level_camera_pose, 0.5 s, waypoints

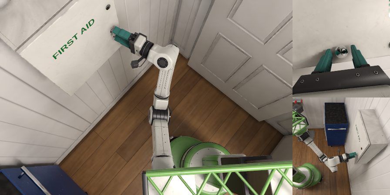R -120 875 491, -87 0 49, 0 -100 0, 53. Camera 2309, 0 97 25, 100 0 0
R470719373413500549500400500053

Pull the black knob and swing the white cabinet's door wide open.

R469719373413499549501400500018
